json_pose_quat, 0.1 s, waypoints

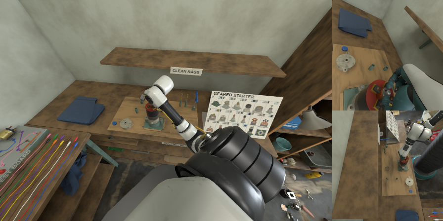R 464 -313 228, 2 0 -100, 100 -5 2, 9, tips 17 27 107, 18 58 108, 7 44 65, -10 42 58, -22 41 52. Base. Head -43 49. Camera 50 -57 725, 48 -44 -76, -68 -74 0
{"arm": {"position": [0.464, -0.313, 0.228], "rotation": [0.007, 0.726, 0.688, 0.010], "gripper": 0.009, "thumb": [0.017, 0.027, 0.107], "index": [0.018, 0.058, 0.108], "middle": [0.007, 0.044, 0.065], "ring": [-0.010, 0.042, 0.058], "little": [-0.022, 0.041, 0.052]}, "base": [0.000, 0.000, 0.000], "head": [-0.745, 0.861]}

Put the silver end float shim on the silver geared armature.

{"arm": {"thumb": [0.017, 0.026, 0.107], "middle": [0.007, 0.044, 0.064], "ring": [-0.010, 0.041, 0.058], "little": [-0.021, 0.041, 0.052]}, "base": [0.001, 0.000, 0.000], "head": [-0.749, 0.861]}
